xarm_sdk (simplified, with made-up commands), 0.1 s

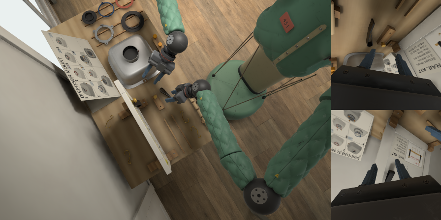R 683 -187 297, 77 16 -62, -50 76 -42, 50. L 623 -98 123, 58 -34 -74, 81 38 45, 58. Base. Camera 769 112 1261, -7 -14 -99, -86 51 -1
right.set_servo_cartesian([682.8, -187.5, 297.0, -146.1, 41.6, -122.6])
right.set_gripper_position(389)
left.set_servo_cartesian([623.2, -98.0, 123.4, 148.7, 29.5, 98.8])
left.set_gripper_position(446)
base.move(0.0, 0.0, 0.0)

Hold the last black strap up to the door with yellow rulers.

right.set_servo_cartesian([672.1, -203.6, 277.6, -157.7, 38.3, -128.5])
left.set_servo_cartesian([617.9, -97.2, 118.2, 156.2, 22.6, 99.1])
